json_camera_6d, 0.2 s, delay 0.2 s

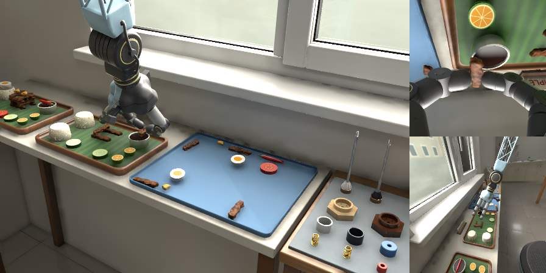R -154 -20 1072, 11 61 78, -85 -35 39, 11, tips 0 -20 158, 30 118 163, 0 15 160, -30 118 162. Camera 1336, 2 -89 -45
{"arm": {"position": [-0.154, -0.020, 1.072], "rotation": [-0.519, 0.708, -0.479, -0.848, -0.355, 0.394], "gripper": 0.011, "thumb": [0.000, -0.020, 0.158], "index": [0.030, 0.118, 0.163], "middle": [0.000, 0.015, 0.160], "ring": [-0.030, 0.118, 0.162]}}

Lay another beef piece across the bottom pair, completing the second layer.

{"arm": {"position": [-0.240, -0.034, 1.110], "rotation": [-0.530, 0.704, -0.473, -0.840, -0.358, 0.408], "gripper": 0.008, "thumb": [0.000, -0.019, 0.158], "index": [0.030, 0.117, 0.163], "middle": [0.000, 0.013, 0.159], "ring": [-0.030, 0.118, 0.162]}}
